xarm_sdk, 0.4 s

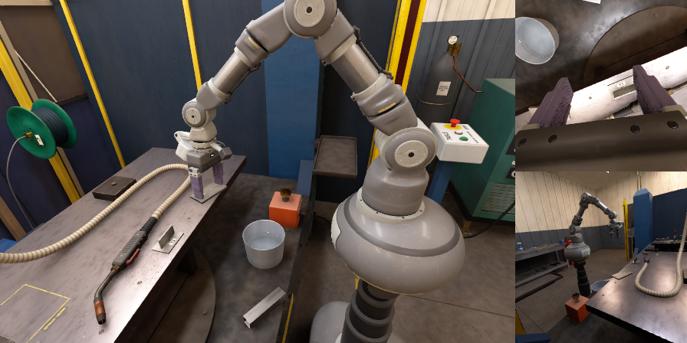R 528 77 551, 1 7 -100, 22 97 7, 80. Camera 179 644 983, 28 -81 -52, -95 -29 -6
arm.set_servo_cartesian([527.9, 77.0, 550.7, 176.1, -0.1, 167.2])
arm.set_gripper_position(723)

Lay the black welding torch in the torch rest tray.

arm.set_servo_cartesian([599.9, 91.0, 570.8, 170.0, 0.0, 147.9])
arm.set_gripper_position(651)
